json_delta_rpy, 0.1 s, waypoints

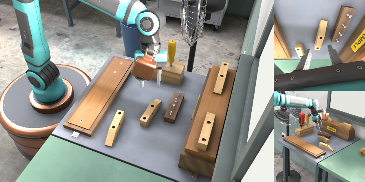R 754 -9 128, 18 -33 -93, 87 49 0, 48. Camera 1087 -575 800, -39 56 -73, 84 54 -3

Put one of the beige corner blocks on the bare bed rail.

{"arm": {"position": {"x": 5.4, "y": -8.4, "z": -30.0}, "rotation": {"roll": -4.1, "pitch": -1.9, "yaw": -12.4}}}
